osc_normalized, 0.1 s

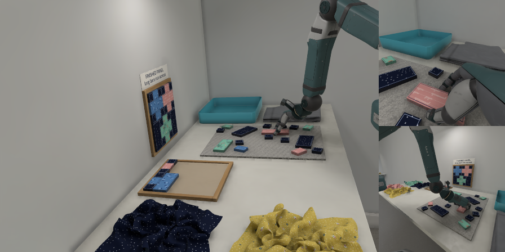R 307 -515 23, 58 -18 -80, -29 -96 0, 29, tips 16 15 124, 16 75 126, 6 44 72. Base. Camera 685 837 518, 0 -95 -30, -99 3 -10

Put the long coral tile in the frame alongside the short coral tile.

[0.020, 0.013, 0.050, 0.006, 0.004, 0.015, 0.71, 0.000, 0.000, 0.000, -0.002, -0.006, -0.005, 0.000, 0.000, -0.007, 0.000, 0.000, 0.000]
